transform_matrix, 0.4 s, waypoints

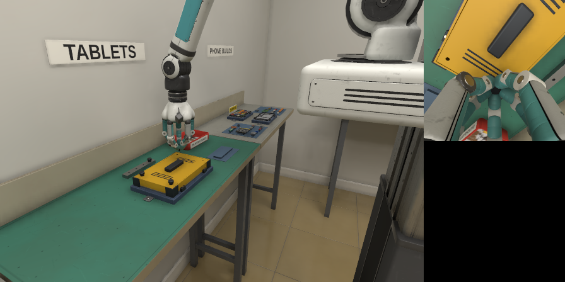R 558 -6 97, 1 0 -100, 95 -31 1, 10, tips 0 -11 146, 12 -4 145, 8 12 146, -8 11 147, -11 -4 146. Base. Camera 105 640 401, 43 -83 -35, -89 -46 1
matrix: 0.309 0.951 0.006 0.558 0.951 -0.309 0.001 -0.006 0.003 0.006 -1.000 0.097; gripper: 0.010; thumb: 0.000 -0.011 0.146; index: 0.012 -0.004 0.145; middle: 0.008 0.012 0.146; ring: -0.008 0.011 0.147; little: -0.011 -0.004 0.146
base: 0.000 0.000 0.000

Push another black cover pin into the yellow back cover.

matrix: 0.309 0.951 0.002 0.488 0.951 -0.309 0.000 -0.031 0.000 0.002 -1.000 0.090; gripper: 0.012; thumb: 0.000 0.010 0.132; index: -0.015 0.005 0.124; middle: -0.009 -0.012 0.125; ring: 0.010 -0.014 0.124; little: 0.017 0.005 0.125
